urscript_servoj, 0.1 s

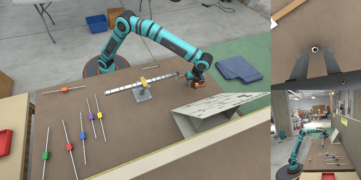R joints -32 25 76 0 79 55, 776 445 29, 1 0 -100, 39 92 0, 30. Camera 1066 -164 788, -46 25 -85, 44 90 3
servoj([-0.5568, 0.4296, 1.3221, -0.0013, 1.3786, 0.9606])
rq_move(185)

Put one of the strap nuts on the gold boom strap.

servoj([-0.5569, 0.4305, 1.3399, -0.0017, 1.3613, 0.9744])
